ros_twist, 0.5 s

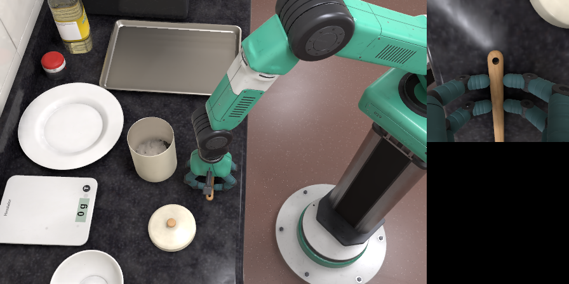R 505 -231 0, 0 0 -100, 70 -71 0, 14, tips 18 -16 131, 18 14 131, -18 14 131, -18 -15 131. Camera 825 120 1002, -35 -37 -86, -75 66 2

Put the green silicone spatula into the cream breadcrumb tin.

twist: {linear: {x: 0.000, y: 0.000, z: 0.000}, angular: {x: 0.00, y: 0.00, z: 0.00}}
gripper: {position: 0.000}
thumb: {thumb_x: 0.000, thumb_y: 0.014, thumb_z: -0.011}
index: {index_x: 0.000, index_y: -0.031, index_z: -0.018}
middle: {middle_x: 0.000, middle_y: -0.031, middle_z: -0.018}
ring: {ring_x: 0.000, ring_y: 0.036, ring_z: -0.018}
